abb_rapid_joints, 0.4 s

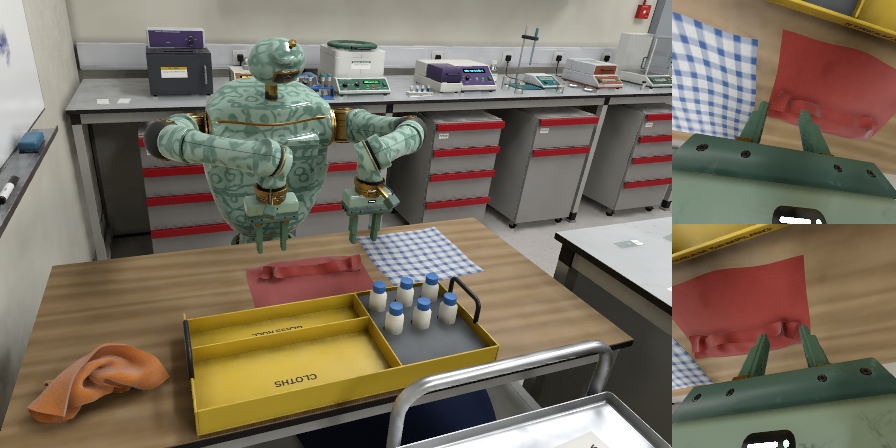R joints 121 17 -99 68 -110 113 13, 621 -105 914, -6 1 -100, -1 -100 -1, 43. L joints 118 20 -95 69 -116 116 11, 623 118 910, -6 -1 -100, 1 -100 1, 43. Torso joints 167. Base. Camera 1590 -311 1462, -84 31 -44, 32 94 5
T_ROB_R: MoveAbsJ [121.4,17.5,-99.3,68.2,-109.6,112.7,13.4], vmax, fine, tool0;
T_ROB_R: g_MoveTo 43.0;
T_ROB_L: MoveAbsJ [118.4,19.5,-94.6,68.9,-116.1,116.4,11.1], vmax, fine, tool0;
T_ROB_L: g_MoveTo 43.1;
Set_torso [166.5];
Set_base [0.0,0.0,0.0];

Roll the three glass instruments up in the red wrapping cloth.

T_ROB_R: MoveAbsJ [120.5,17.3,-99.2,66.9,-110.9,110.0,13.7], vmax, fine, tool0;
T_ROB_L: MoveAbsJ [117.5,18.6,-94.5,67.2,-117.3,113.8,11.5], vmax, fine, tool0;
